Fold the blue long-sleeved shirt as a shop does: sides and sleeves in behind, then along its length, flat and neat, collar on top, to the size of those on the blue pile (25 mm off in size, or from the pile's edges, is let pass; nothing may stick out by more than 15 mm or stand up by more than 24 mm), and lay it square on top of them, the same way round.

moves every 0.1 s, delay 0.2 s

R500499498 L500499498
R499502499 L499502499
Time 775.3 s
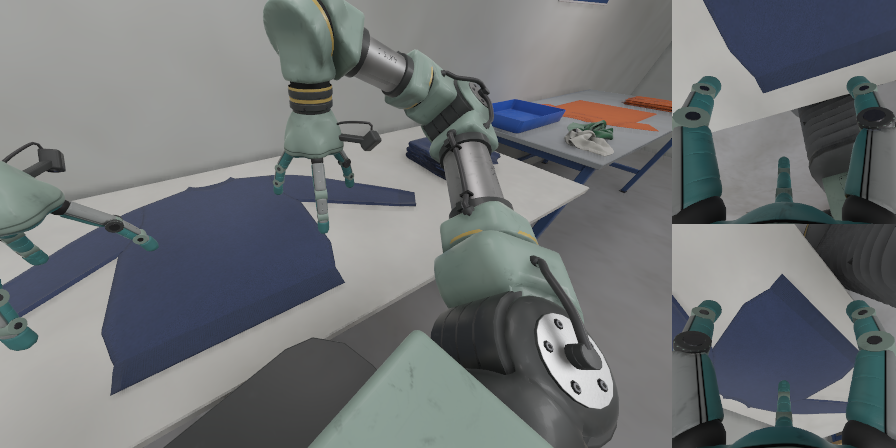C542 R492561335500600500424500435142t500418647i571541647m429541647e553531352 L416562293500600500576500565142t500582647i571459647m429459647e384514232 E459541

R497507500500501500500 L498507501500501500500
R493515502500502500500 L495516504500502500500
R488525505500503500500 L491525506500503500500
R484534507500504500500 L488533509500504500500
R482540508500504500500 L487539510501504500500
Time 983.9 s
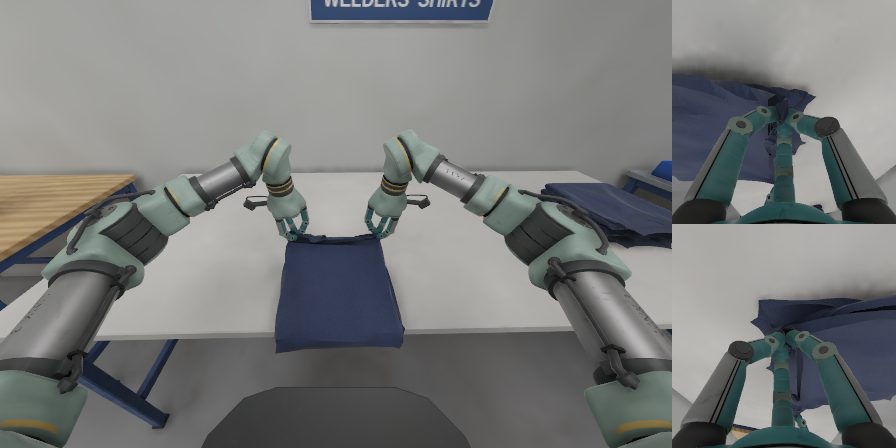C535 R528594378491598517446510417000t500493648i508506650m493500647e583553320 L470594376509598518444490583000t500507647i510494649m495498647e414553320 E500536

R499508507497501498500 L500507508497499502500
R499509507 L499508508
R499509507497501498500 L499508508497499501500
R500509506497501499500 L499509507497499502500
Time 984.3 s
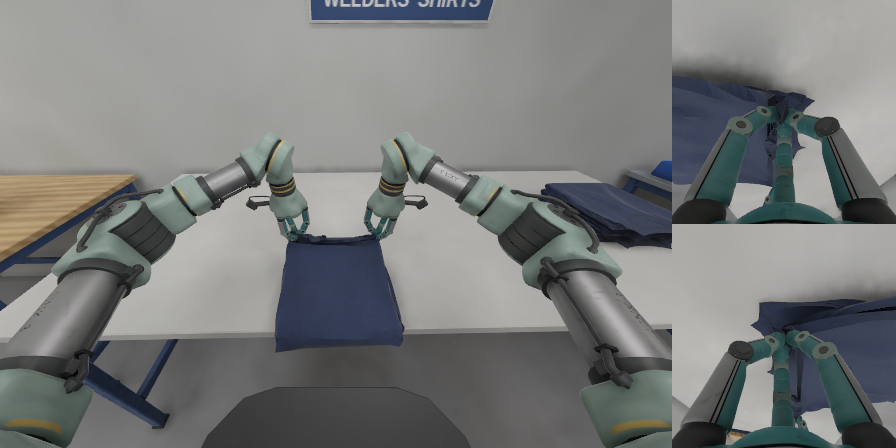C535 R528596380492599514445508417000t500493648i508506650m493500647e581553321 L470596378507599515444492582000t500507647i510494649m495498647e416553321 E500536

R500509506497501499500 L499510507497499502500
R501510505498501499500 L499510506498499502500
R500510505498501498500 L500510506498499501500
R500510504 L500510505498499501500
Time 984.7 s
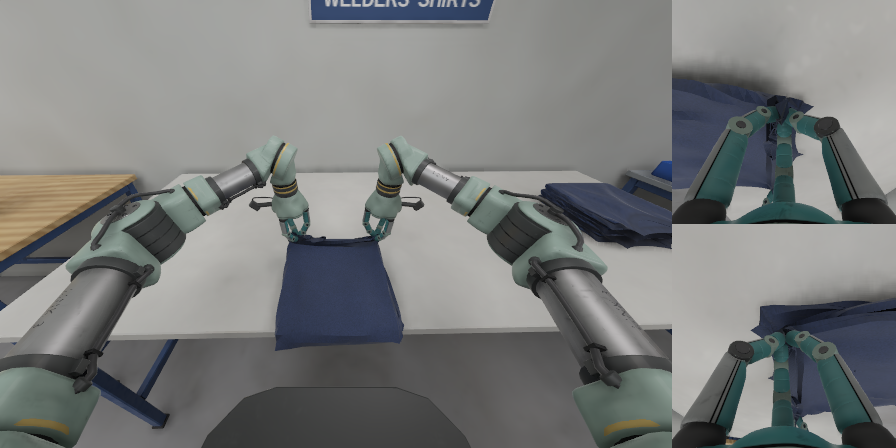C535 R528600382494599511444506417000t500493647i508506650m493500647e577554322 L469600381505599511443494582000t500507647i510493649m495498647e420553322 E500536

R500510504498501499500 L499511504498499501500
R500510503 L499511503
R500508503499501499500 L500509502499499501500
R500506501 L500506501
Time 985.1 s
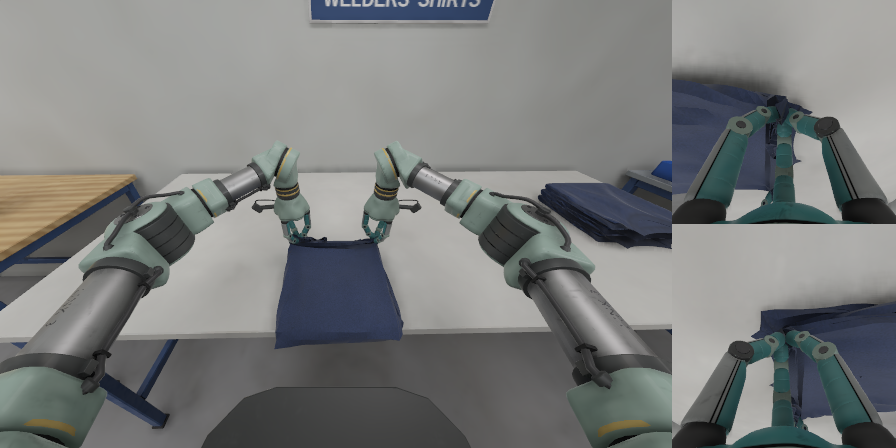C535 R528604384495600509444505418000t500493647i508506650m493500647e574555323 L469603383504600509442495582000t500507647i510493649m495498647e424554323 E500536

hold
hold
R500499499500500500500 L500499499
hold
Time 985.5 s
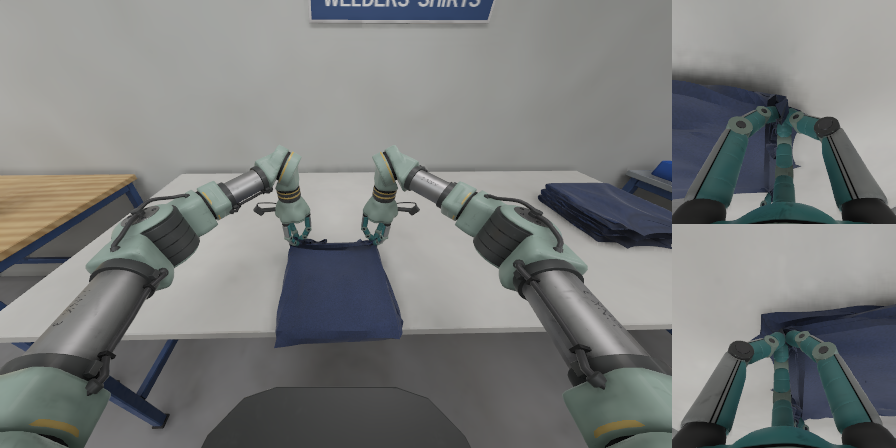C535 R528606384496600508443505418000t500493647i508506650m493500647e572556323 L469606384503600508442496581000t500507647i510493649m495498647e425556323 E500536

hold
hold
R500498500t500518489i473483479m522491484 L500498500t500482489i474516481m521512483
R499497501t500503495i489492489m507500493 L501497501t500497495i489507490m506503492
R499497502t500488499i509504496m489510499 L501497502t500510498i508497497m487492499
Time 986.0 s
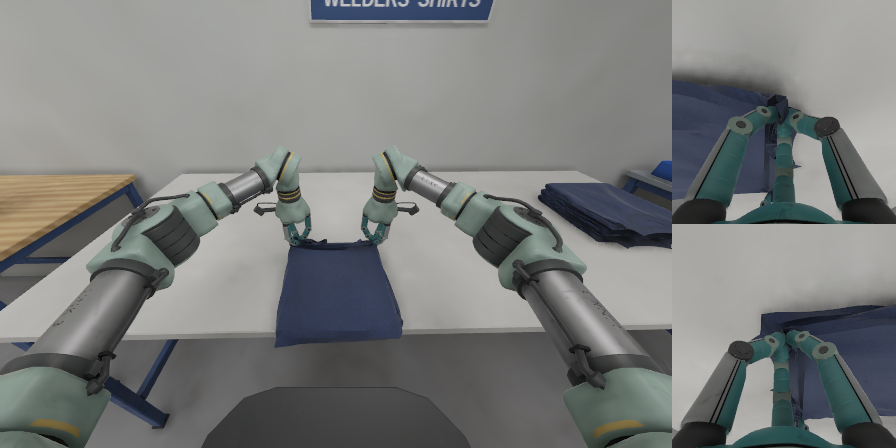C535 R528606385496600508443504418000t500493647i508506650m493500647e572556323 L469606384503600508442496581000t500507647i510493649m495498647e425556323 E500536

R499497502t500484500i516508497m483514501 L501497502t500517500i515493498m481488500
R498497502t500483500i518509499m482515502 L501497502t500518500i516492499m479486501
R498496502t500487500i512507500m489509501 L502497502t500514501m487492501
R498496502t500494500i505503500m496503500 L501496502t500507500i504497500m495497500
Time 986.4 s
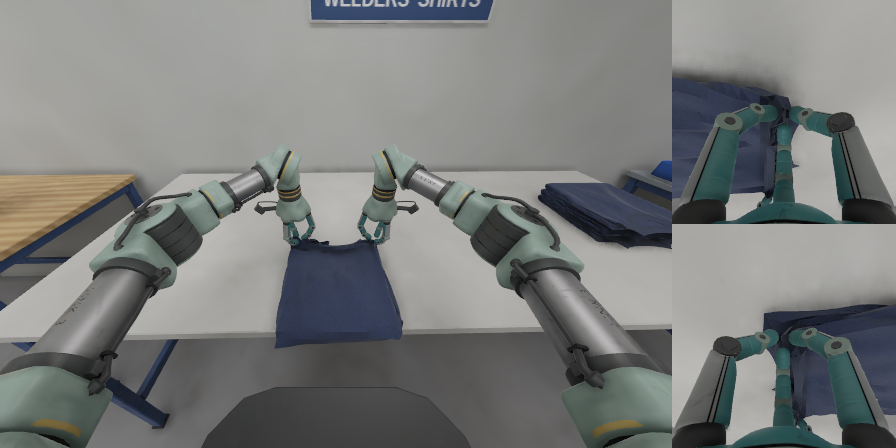C535 R527606386496600508443504418023t500481647i517510646m482509646e571556324 L470606385503600508442496581023t500519646i518490646m483491646e426555323 E500536

R499497502 L501497502t500502501m500500501
R498497502 L501496501i499500501
R498497502 L502497501
R498494502 L502494501
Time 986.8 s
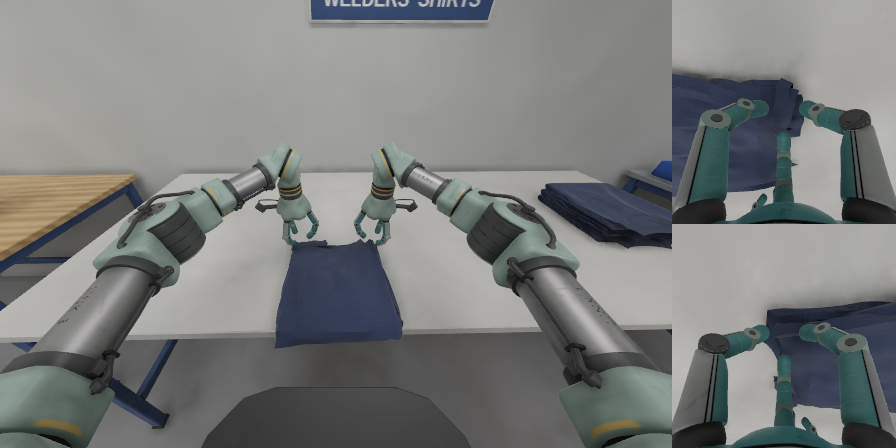C535 R527605387496600508443504418041t500472646i525514646m475514646e569555324 L470605386503600508442496581041t500528647i525485646m475486647e428555323 E500536

R498492501 L502493502
R499491501 L501491502
R499490501 L501490501
R499490501 L501490501
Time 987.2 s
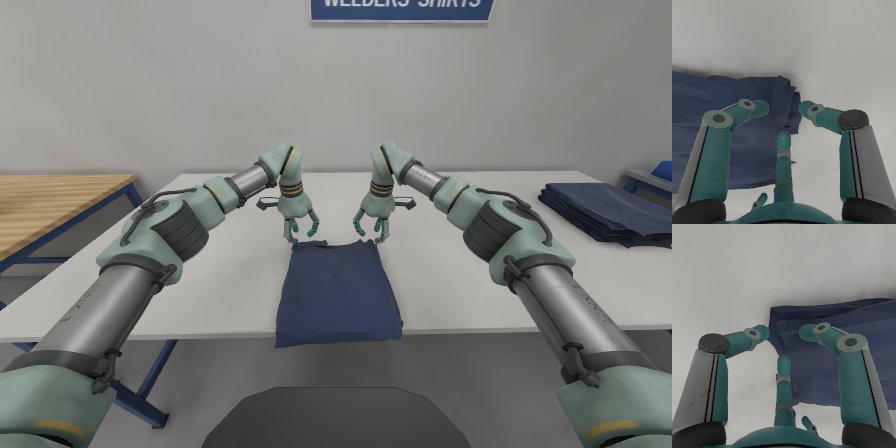C535 R526603388496600508443504418041t500472646i525514646m475514646e567554324 L471604387503600508442496581040t500528647i524486647m476486647e429554324 E500536

R498489501 L502489501
R498486499499500500500 L502486499
R498483497 L502483497499500500500
R498480495 L502480495
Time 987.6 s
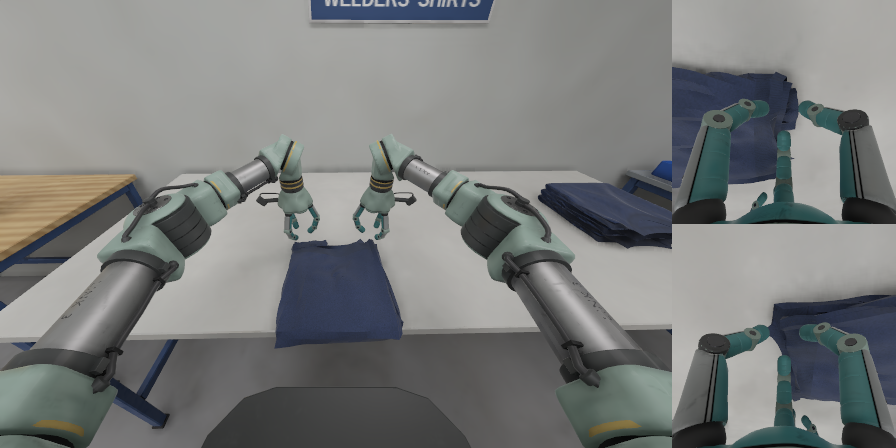C535 R526601389496600508443504418041t500472646i525514646m475514646e566551325 L471601388503600508442496581040t500528647i524486647m476486647e431551324 E500536

R498479494 L502478494
R498478494499500499500 L502478494
R499479495 L502479495499500501500
R499484495 L501485496
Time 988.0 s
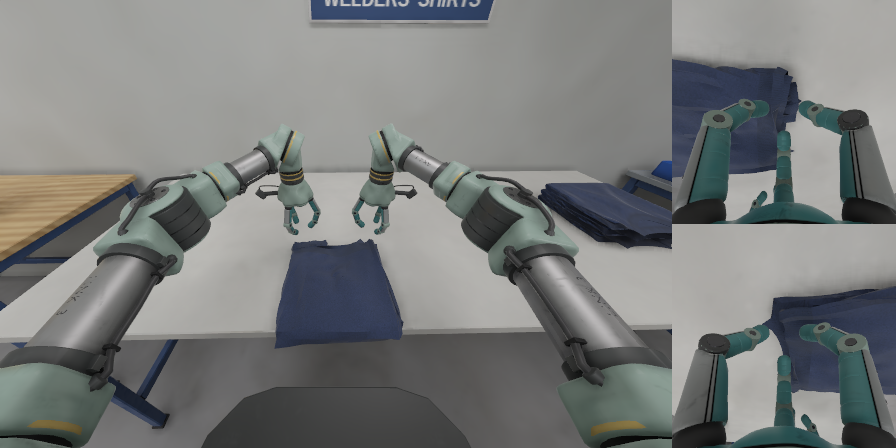C535 R525595388496600507443504418041t500472646i525514646m475514646e565548324 L472595387503600507442496581040t500528647i524486647m476486647e432548324 E500536

hold
L500496498500500500500
R500499498
hold
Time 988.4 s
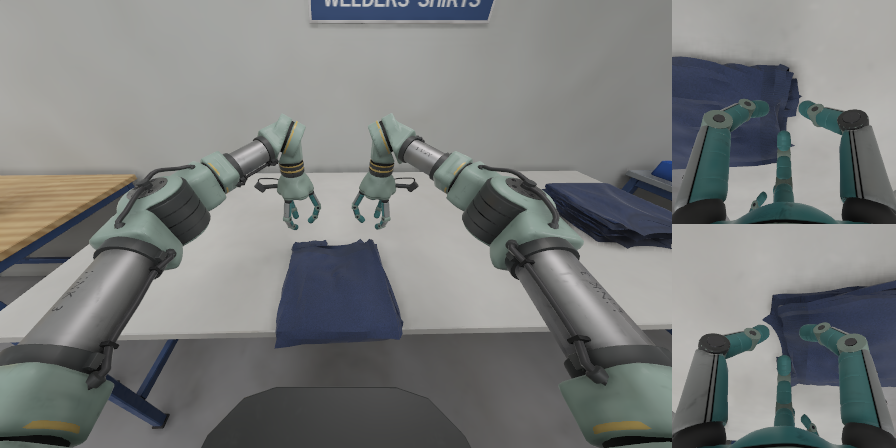C535 R525590387497600506443503418041t500472646i525514646m475514646e564544324 L472590387502600506442497581040t500528647i524486647m476486647e433544324 E500536

hold
hold
hold
L500499497
R500499497
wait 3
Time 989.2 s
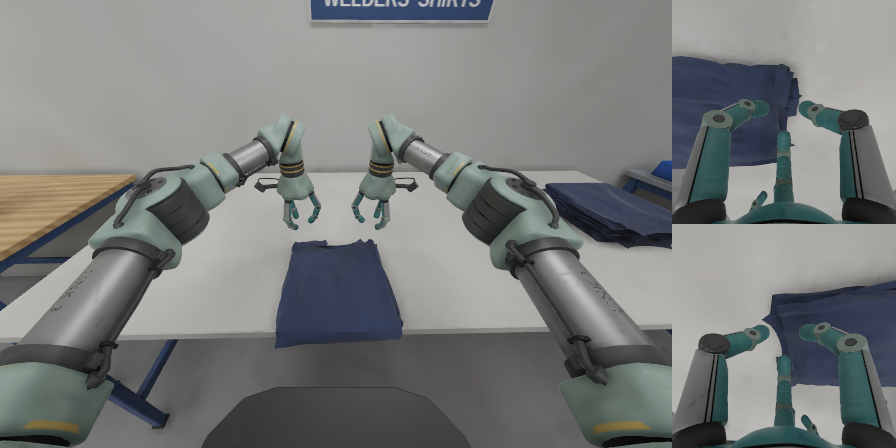C535 R525590387497600506443503418041t500472646i525514646m475514646e564544324 L472590386503600506442496581040t500528647i524486647m476486647e433544324 E500536

R500499495 L500499495
R499499492e500506501 L501499491e498506501
R497499485 L502499484e493509501
R496500479499500500500 L504500479499500500500e491508500
R495501473499500499500 L505501473
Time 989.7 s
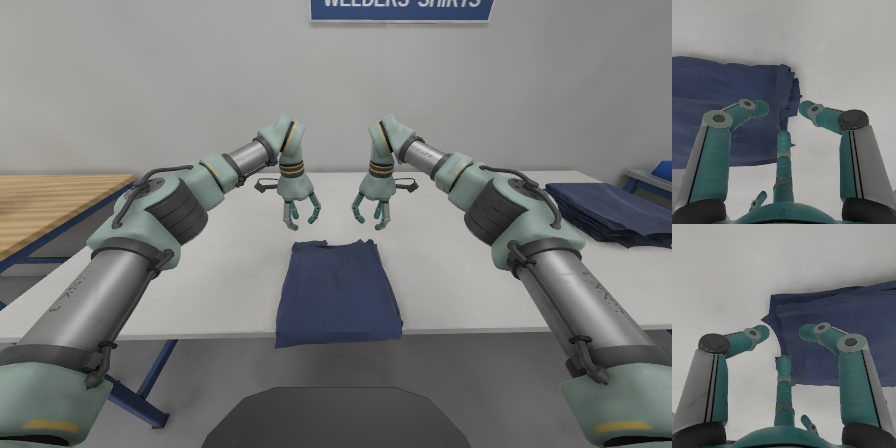C535 R525590386497600506443503418041t500472646i525514646m475514646e565544324 L472590385503600506442497581040t500528647i524486647m476486647e432544324 E500536

R495502470 L505502469
R494503467498499499500 L506503467498500501500
R494503467 L505503466
R494504467 L506504467
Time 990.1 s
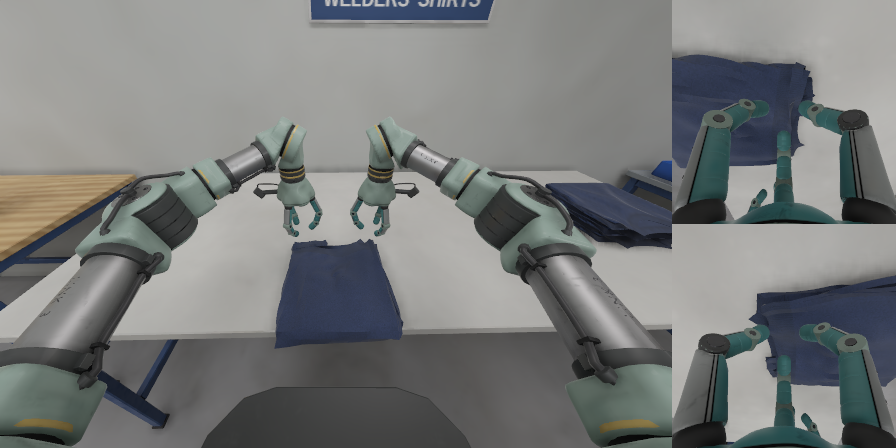C535 R523591379498600505443503418041t500472646i525514646m475514646e570547324 L474591378502600506442497581040t500528647i524486647m476486647e426547323 E500536

R495505467498500499500 L506504467498500500500
R495506466 L506505466498501500500
R495506465498500499500 L506506465
R495508464498500500500 L506508464498500501500
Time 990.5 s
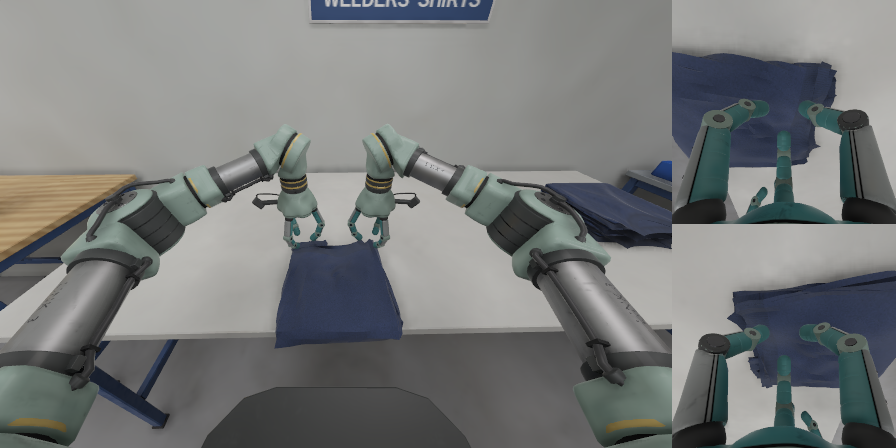C535 R521593368498600504444502417041t500472646i525514646m475514646e576549323 L476593368502600504442498581040t500528647i524486647m476486647e421549322 E500536

R495509465498500500500 L506509464498500501500
R496511467 L506511467498500501500
R497513470498500499500 L506513470498500501500
R497515475 L505516475
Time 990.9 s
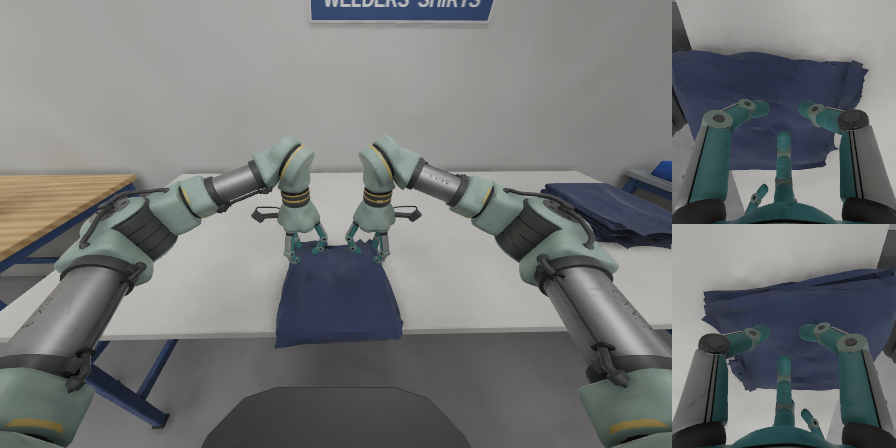C535 R520595357499600502444501417041t500472646i525514646m475514646e580552322 L478595356501600502442499581040t500528647i524486647m476486647e418552321 E500536

R498518480 L503518479498500500500
R498521485499500500500 L502521484e500522499
R499522489 L501522488e499524498
R500519493 L501519492
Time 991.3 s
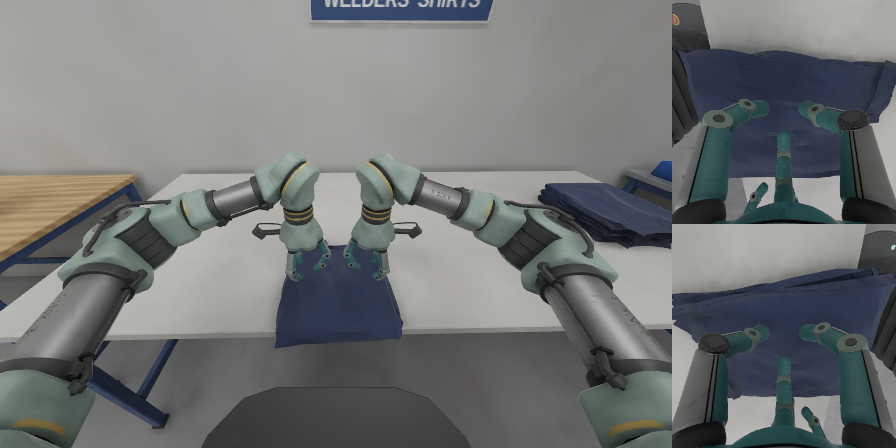C535 R519600349500600501444501417041t500472646i525514646m475514646e582557321 L479600348500600501442499581040t500528647i524486647m476486647e416557321 E500536

R500514495 L500514495
R500507497 L500508498
hold
hold
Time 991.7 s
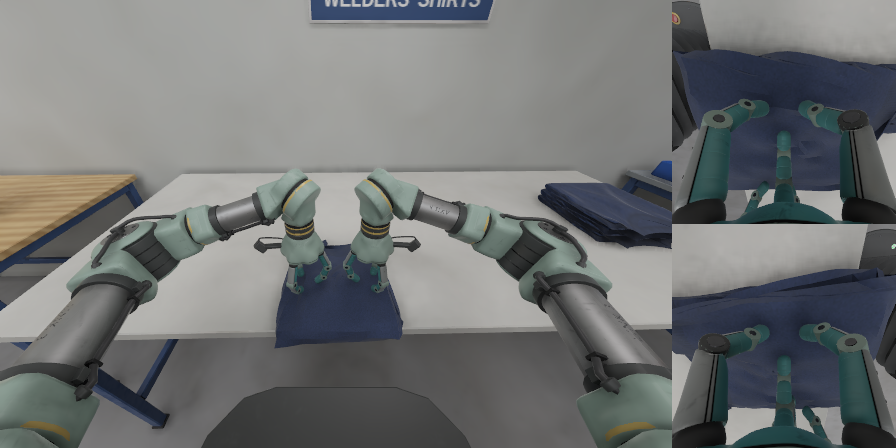C535 R519607346500600500444500417041t500472646i525514646m475514646e583562320 L480607345500600500442500581040t500528647i524486647m476486647e416563320 E500536

hold
R500499499
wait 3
R500499500
hold
L500498500
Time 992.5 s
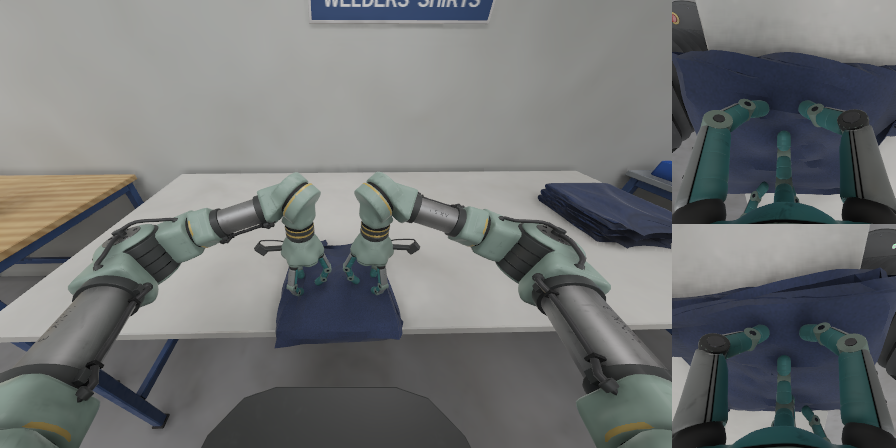C535 R519608346500600500444500417041t500472646i525514646m475514646e583563320 L480608345500600500442500581040t500528647i524486647m476486647e416564320 E500536

hold
hold
hold
L500499499
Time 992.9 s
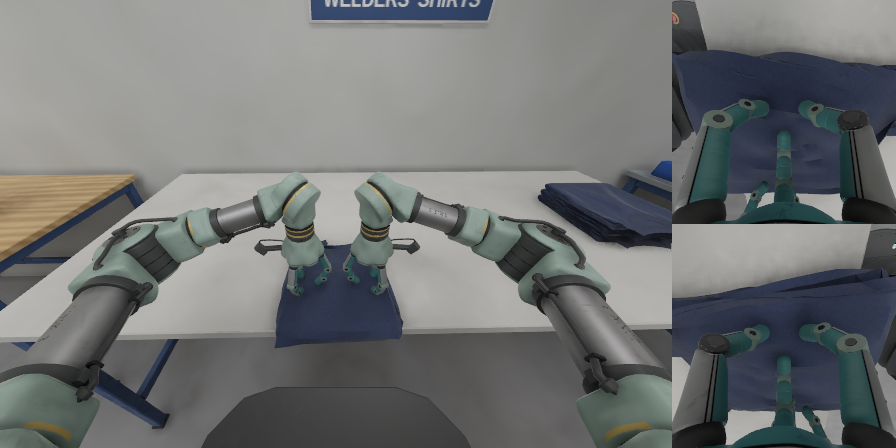C535 R519608346500600500444500417041t500472646i525514646m475514646e583563320 L480608345500600500442501581040t500528647i524486647m476486647e416564320 E500536

R500501499 L500501499
R500503499 L500504498
R500505499 L500506498
R500506499 L500506499
R500506499e497509500 L500506499
R500506499 L500506499
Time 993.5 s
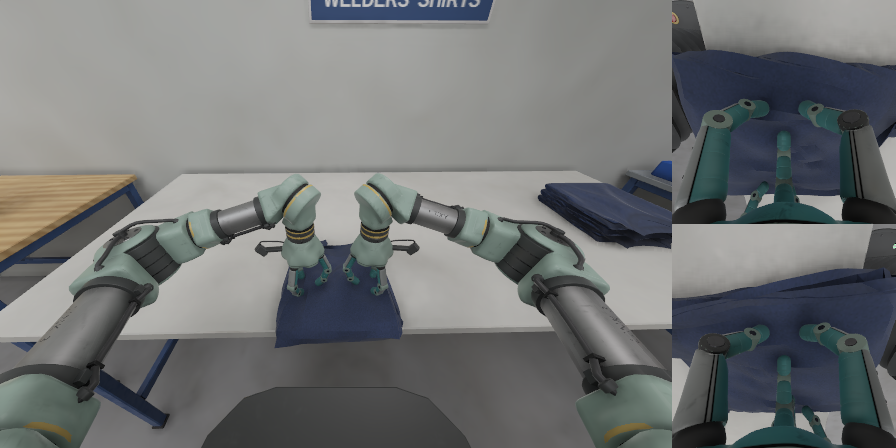C535 R519609346500600500444500417041t500472646i525515646m475514646e583563320 L480609345500600500442500581040t500528647i524486647m476486647e416565320 E500536

R499506498 L500506499501500501500
R499506498i499499500 L500506499
R499506498i499499501 L500506499
R500507499 L500507499
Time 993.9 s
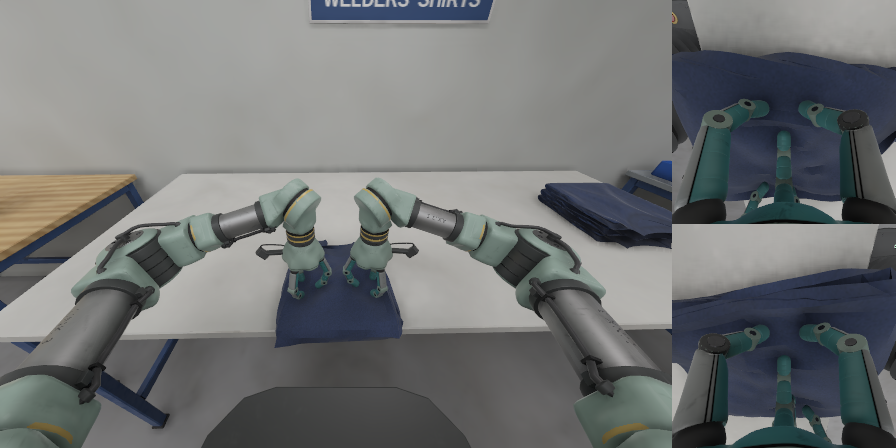C535 R519611346500600500444500417040t500472646i525515646m475514646e582566320 L480612345500600500442500581040t500528647i524486647m476486647e416566320 E500536

R500507499m500500501 L500507499
R500498499 L500498499
Rt500499500
hold
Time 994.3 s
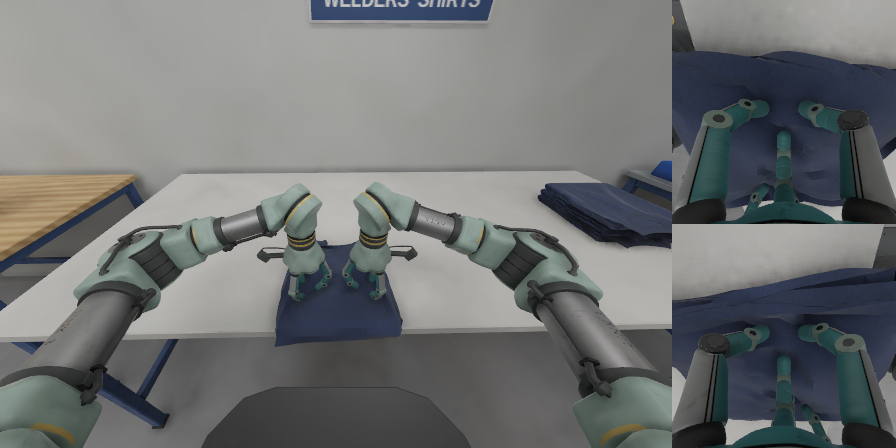C535 R518613346500600500444500417039t500472646i524514647m476514646e582567320 L480614345500600501442499581040t500528647i524486647m476486647e416567320 E500536

hold
Ri501500500 L500498499
Ri501501500 Lm500500499
Rm500501500
L500500499
hold
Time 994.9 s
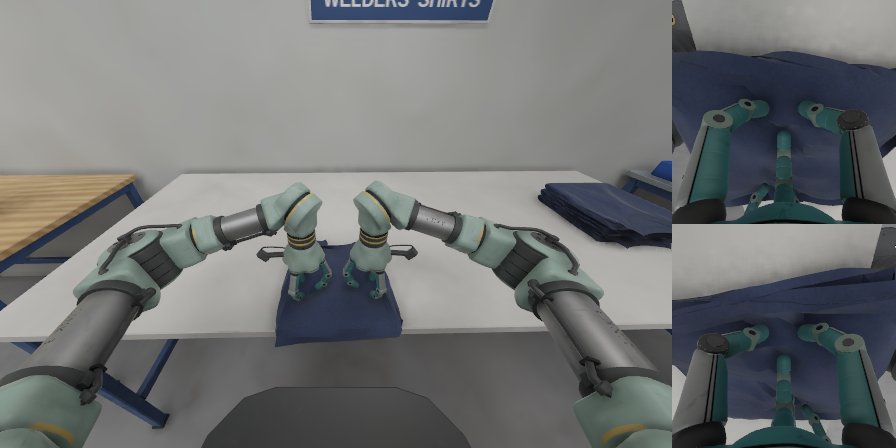C535 R518613346500600500444500417040t500472646i524514646m476514647e582566320 L480613345500600500442499581040t500528647i524486647m476486646e416567320 E500536

Rt500500501 L500501499m500500501
R500500499 L500501499
L500502499
Ri501501501 L500501499
L500500499
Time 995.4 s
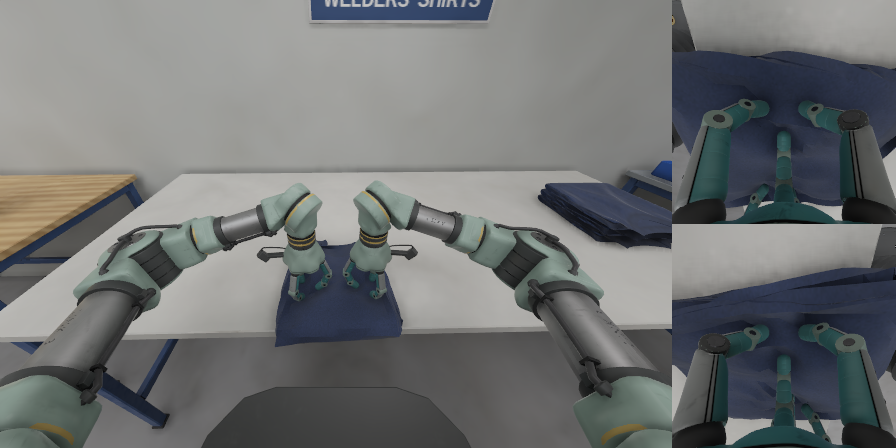C535 R518613346500600500444500417040t500472647i524514646m476514647e582566320 L480613345500600500442499581040t500528647i524486647m476486647e416567320 E500536

hold
hold
Rt500500499 L500500499
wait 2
R501500499i500501500 L500500499i500501500
hold
L500501499
R500500498
R500500497m500501499 L500500497m500500499
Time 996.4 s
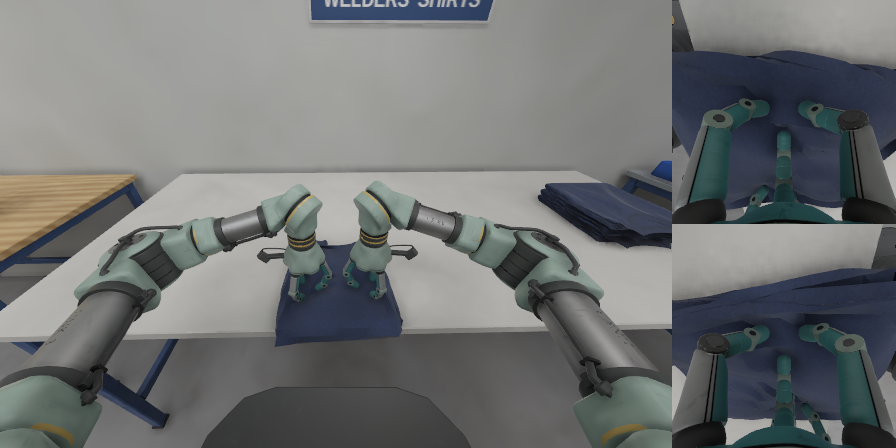C535 R518613346500600500444500417040t500472646i524514647m476514647e582567320 L480614345500600500442499581040t500528647i524486647m476486647e416567320 E500536

R500500495 L500500495t500501499
R500500493t500500501 L500500493
R500500492 L500500492i500499499
R500500491m500501501 L500500492i500499500m500499501
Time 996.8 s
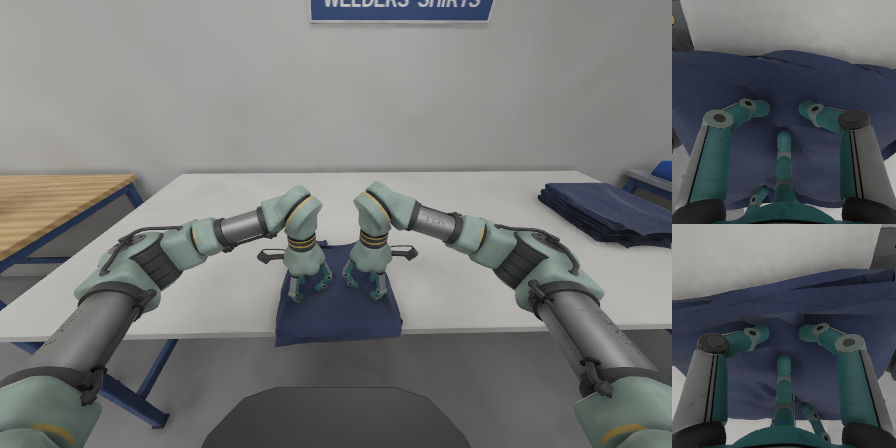C535 R518613346500600500444500417040t500472646i524514646m476514646e582567320 L480614345500600501442499581039t500528646i524487647m476487646e416568320 E500536

R500500492i502501501 L500500492t500498500i496501499m503501500
R501500492 L500500492t500494498i491505497m508504497
R501500492 L500500492t500490497i486508495m513507495
Lt500491497
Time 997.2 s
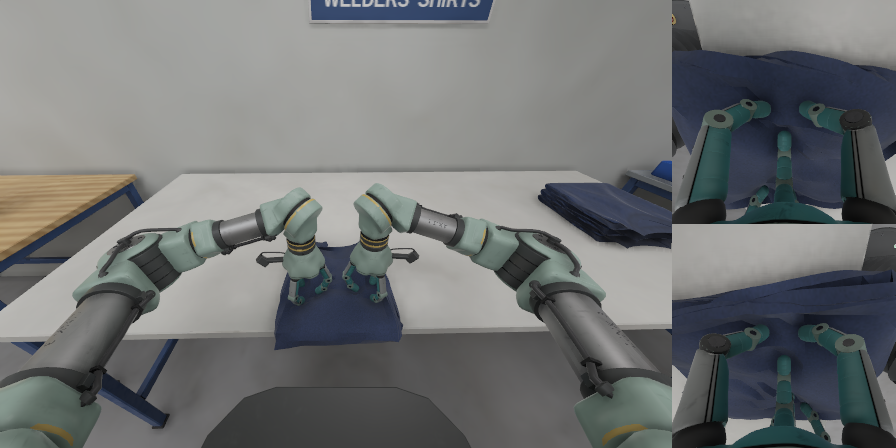C535 R518613344500600500444500417040t500472647i524514646m475514646e583567320 L480614342500600501442499581037t500528646i522488646m476487646e415568319 E500536

L500499497t500496499i496502499m505502499
Rt500500499m500500501 Lt500500501i501499501m499499501
R500500498m500500501 Lt500502502i504497503m497498503
Rm501500500 Lt500502502i504497503m496497503
Lt500502502i504497503m496497503
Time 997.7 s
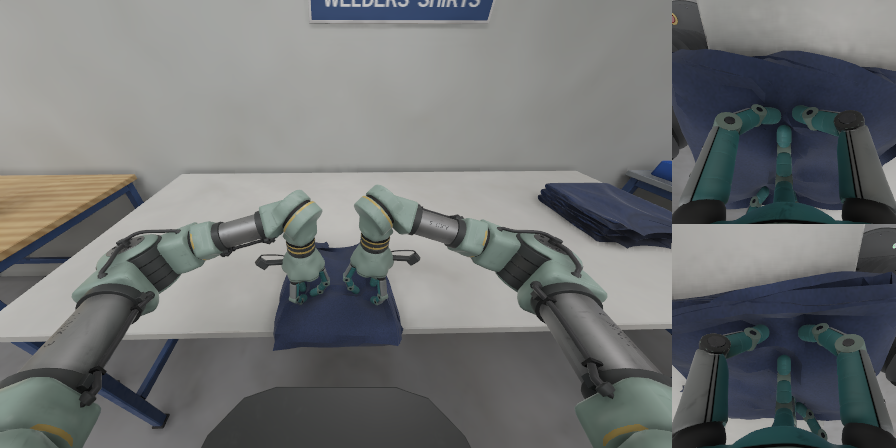C535 R518613342500600500444500417040t500472646i524514647m475514647e584567319 L480615341500600500442499581018t500520644i513493643m486492643e415569319 E500536

Ri503501500m500501499 Li503498502
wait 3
R501500497t500502500i498499500m503499500 L500499497
R501500495t500505499i493496498m507496498 L500499495
R501500493t500509497i489494496m512494496 L500499493
R500500493i491495497m510495496 L500499492
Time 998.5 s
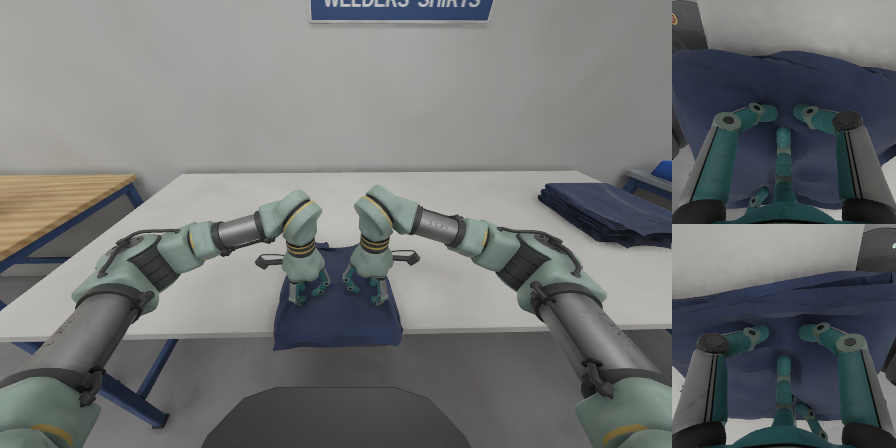C535 R518613342500600500444500417040t500472646i524514646m476514646e584567319 L480615341500600500442499581023t500521646i515491645m483490645e415568319 E500536

R500500493t500504499i496498499m504498499 L500500492i502499501
R500499494t500500501i501501501m499501501 L500500492
R500499493t500498501i503502502m497502502 L500500492
R500499493t500498501i503502502m497502502 L500499492
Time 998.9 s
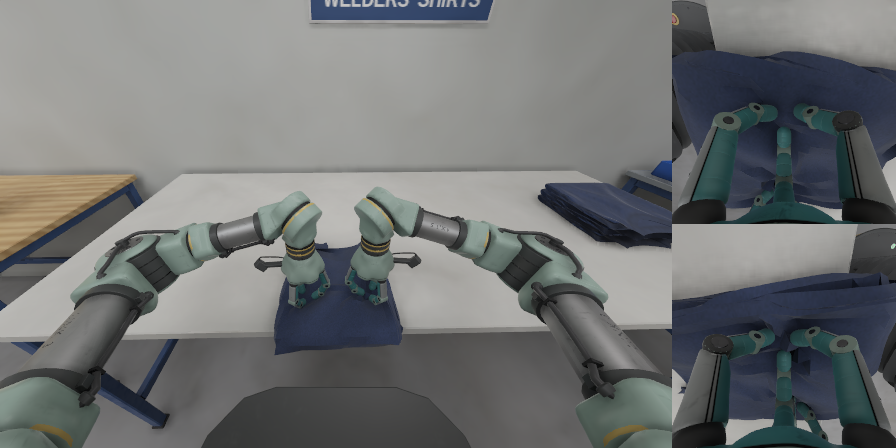C535 R518613340500600500444500417020t500480644i515508643m486508643e584568319 L480614339500600501442499581023t500522646i515491645m482490646e414569319 E500536

R500499493i503502502m497502502 L500499492m499499501
R500499494t500499501 L500499492
R500499495t500499501m497502501
Ri503502501 L500499496e498497500
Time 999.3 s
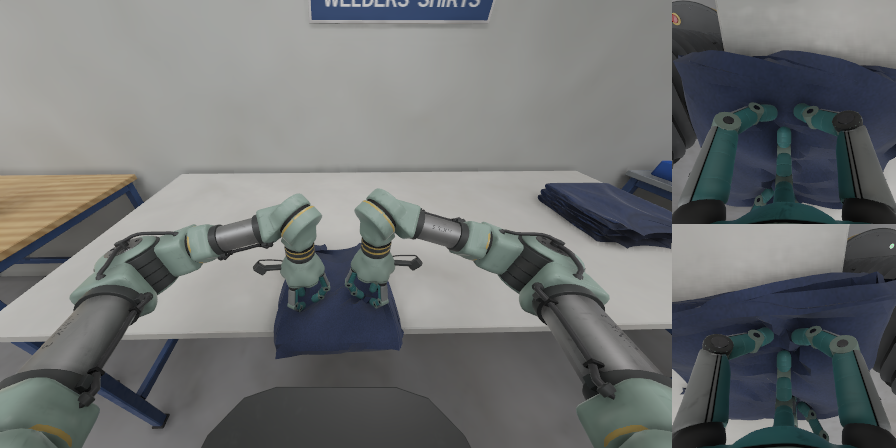C535 R519613338500600500444500417025t500478645i517509644m483510645e584568319 L480615337500600501442499581024t500522646i516491645m482490646e414569319 E500536

R500496498m498501501 L500496498e499493501
R500492499 L500491499e500488502
R500486499i502502501 L500486499
R500483499 L500483499
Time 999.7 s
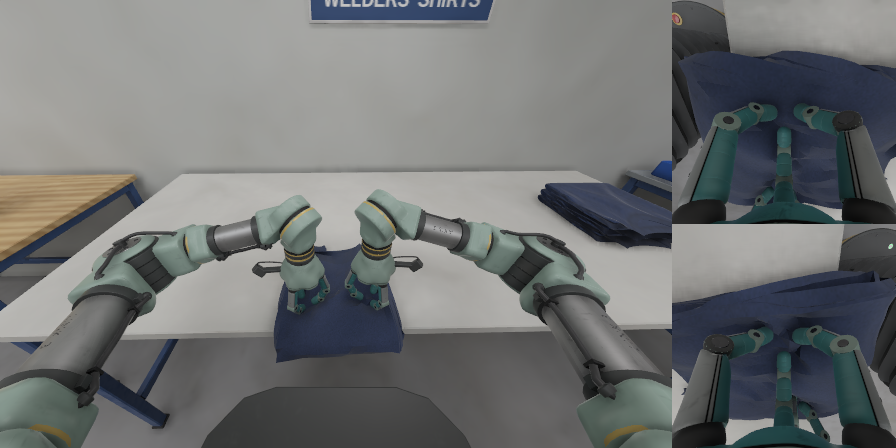C535 R519613337500600500444500417027t500477646i518510645m482510645e585568319 L480614335500600500442499581024t500522646i516491645m482490646e413568319 E500536

R500479499i501501501 L500479499
R500477499 L500477499t500504500i505497500m496498500
R500474499t500495501i504502501m495503501 L500474499t500506500i507495500m494497500
R500474499i504502501 L501474499
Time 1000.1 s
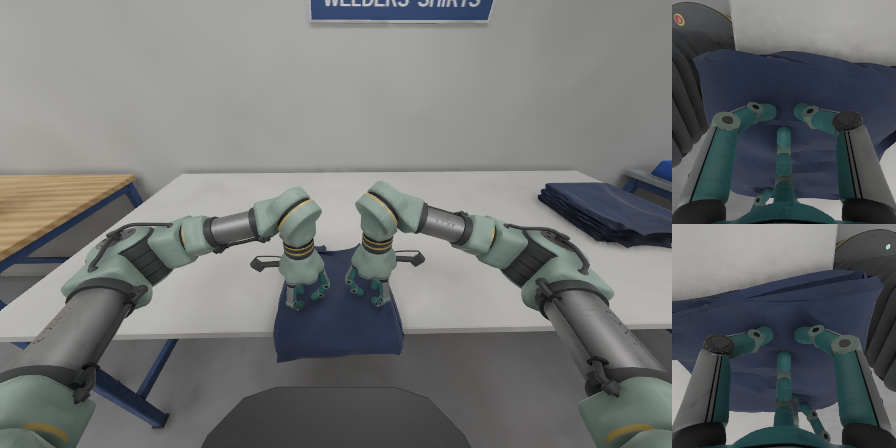C535 R519608337500600500444500417029t500477646i520512646m481511646e585564319 L480610335500600500442499581025t500522646i517491646m482489646e413564319 E500536

R500480499 L501480499
Ri502501500
hold
L500498499
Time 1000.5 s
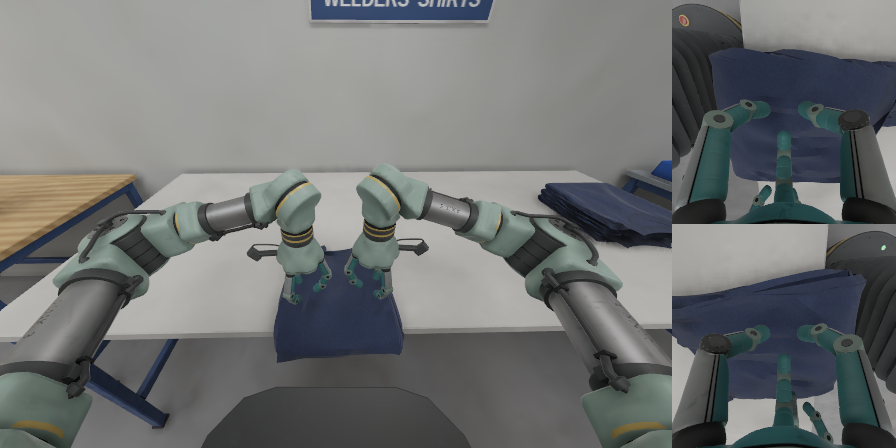C535 R519600337500600500444500417038t500472647i523513647m477513647e584559320 L480602335500600501442499581038t500527646i523486646m476487646e414558320 E500536

hold
hold
B497500500
B487499501
B473497501
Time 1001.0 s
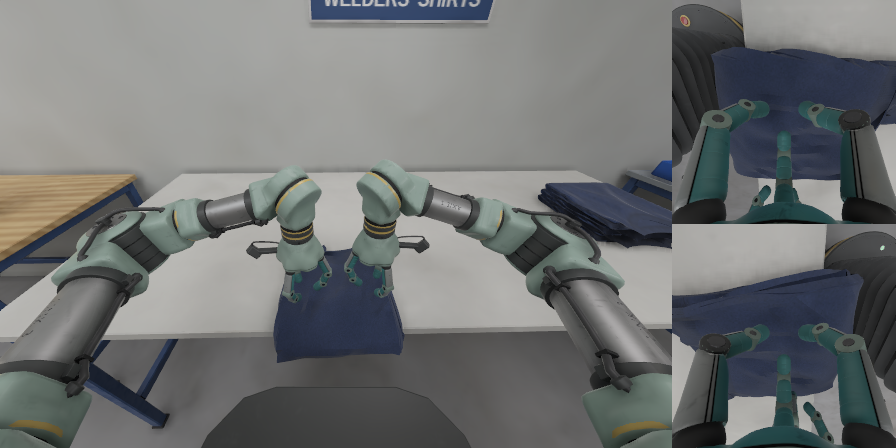C535 R519599337500600500444500417039t500472647i524514647m476514647e584558320 L480601335500600500442499581039t500528646i524486646m476486646e414557320 E500536

B460495502
B449494502
B441493503
R500499499 B437493503
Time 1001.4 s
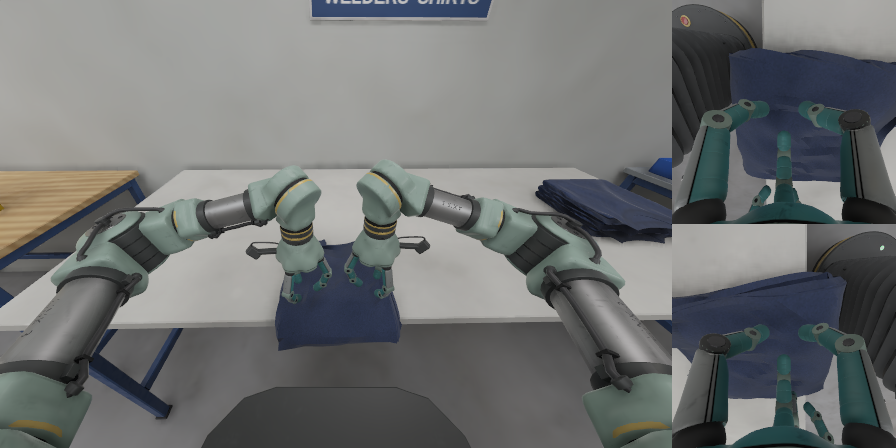C537 R522601329500600500444500417039t500472647i524514647m476514647e588559312 L484603327500600500442500581039t500528646i524486646m476486646e418559311 E500536

B436493503
B440494502
B446494502
B456495502
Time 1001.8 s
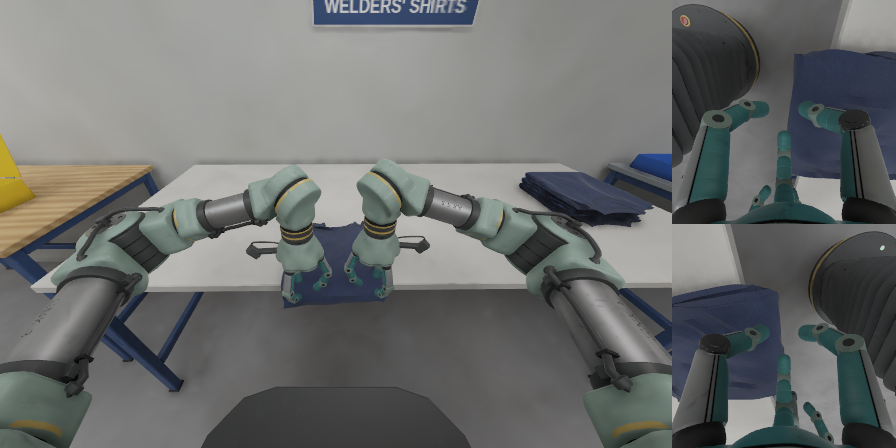C536 R521602332500600500444500417039t500472647i524514647m476514647e586562315 L482604330500600501442499581039t500528646i524486646m476486646e416561314 E500536

B468496502
B483498501
hold
hold
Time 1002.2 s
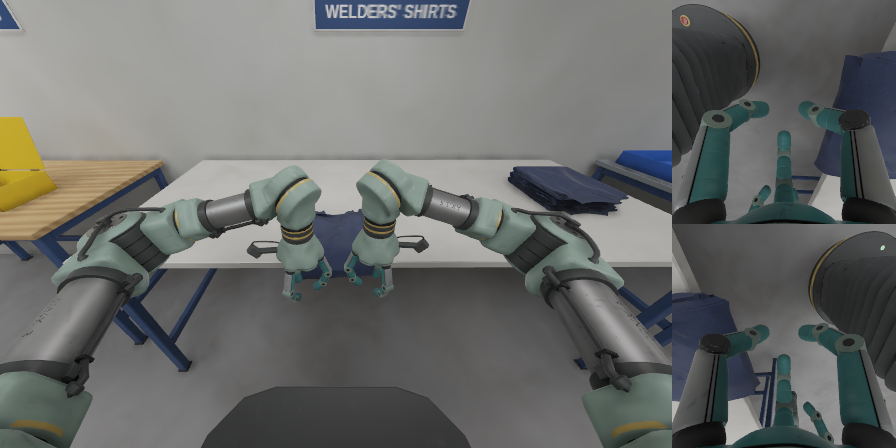C536 R520601333500600501443500418039t500472647i524514647m476514647e585561316 L482603332500600501443499582039t500528646i524486646m476486646e415560318 E500536

hold
hold
hold
hold
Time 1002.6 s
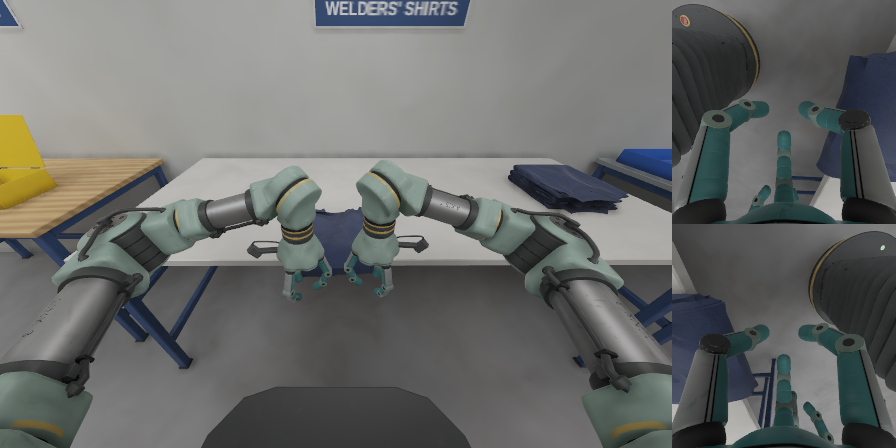C536 R520602334500600500443500418039t500472647i524514647m476514647e585561315 L482604333500600500443500582039t500528646i524486646m476486646e415560317 E500536

hold
hold
hold
hold
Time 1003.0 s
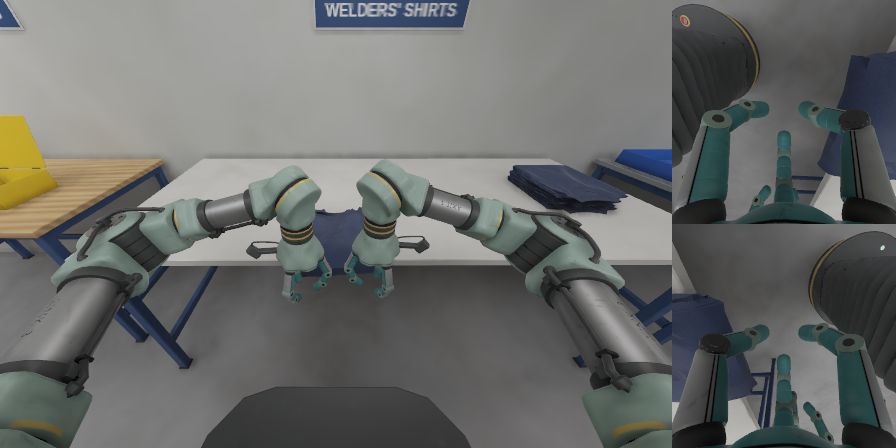C536 R516605334500600500444500417039t500472647i524514647m476514647e582564317 L478606332500600501442499581039t500528646i524486646m476486646e412563316 E500536

hold
R500499499501499501500 L500499499501501499500
R500499500503499502500 L500499500503501498500
R500499500505497503500 L499499501505503497500
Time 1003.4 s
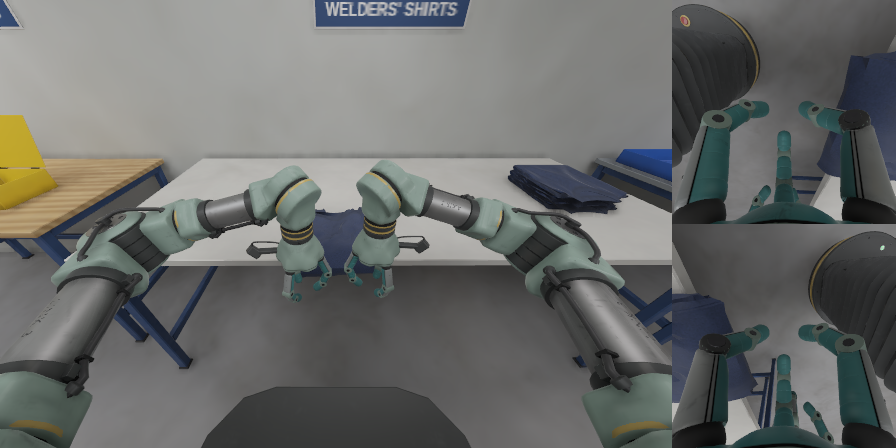C536 R516605334500600500444500417039t500472647i524514647m476514647e582564317 L478606332500600500442499581039t500528646i524486646m476486646e412563316 E500536

R500499500508496505500 L499498502508504495500
R500499501511494507500 L499498503511506493500
R500500502513493509500 L500499504513507491500
R499500503515492510500 L500500505515508490500
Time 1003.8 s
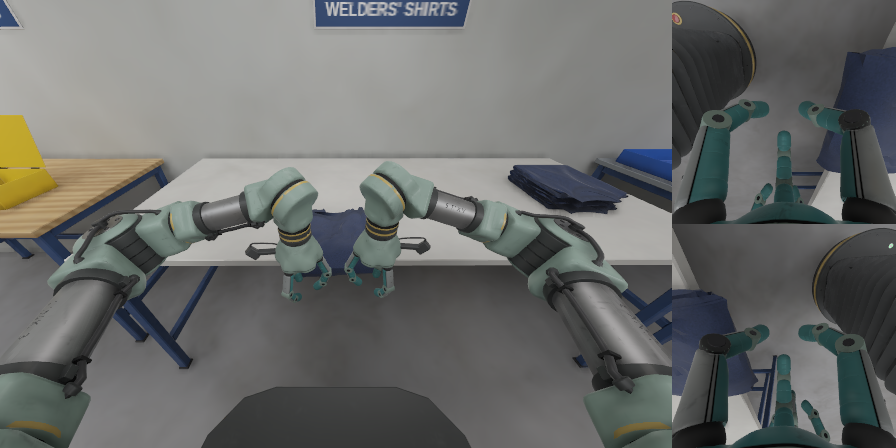C536 R516605335497600505446502416039t500472647i524514647m476514647e584565316 L478606332503600505444497583039t500528646i524486646m476486646e410564315 E500536

R499501503516492510500 L500500505516508490500
R499501503517492511500 L499500505517508489500
R500502503517492511500 L500499505517509489500
R500502503517491512500 L499499505517509489500
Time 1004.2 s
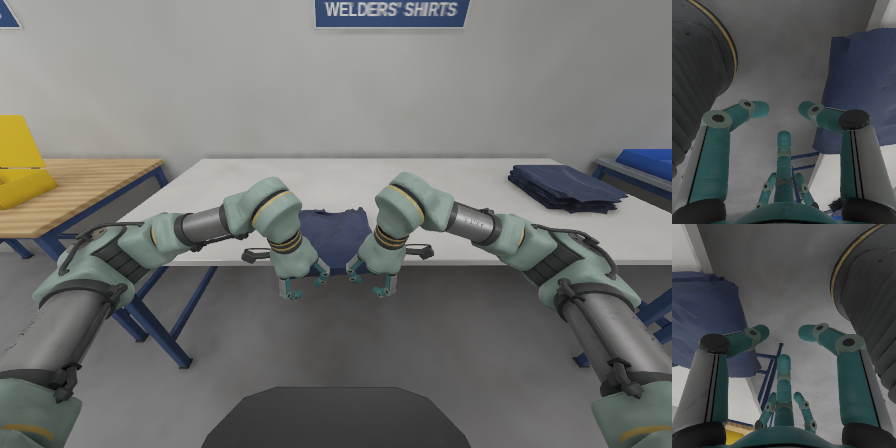C536 R516605336485597519453510412039t500472647i524514647m476514647e590570313 L478607335514597520450489586039t500528646i524486646m476486646e404569312 E500536

R500502503517491512500 L500499505517509489500
R499503503517492512500 L500500504517508488500
R499503503517493512500 L500501504517507487500
R499504503517494513500 L500502504517506486500
